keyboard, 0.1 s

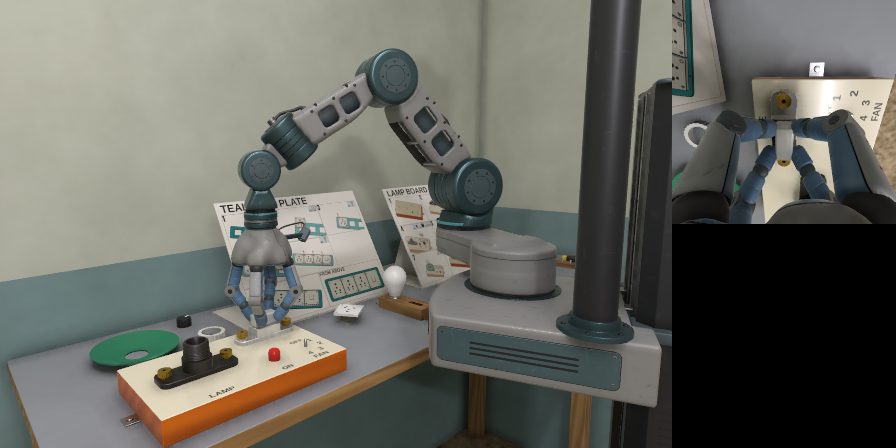R -137 290 821, 0 100 0, -8 0 -100, 29, tips 0 -24 156, 25 0 156, 0 24 156, -24 0 156. Base. Camera 374, 0 15 99, 100 2 0

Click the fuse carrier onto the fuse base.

> z2 thumb 0 -22 10 index 32 0 17 middle 0 32 18 ring -32 0 18
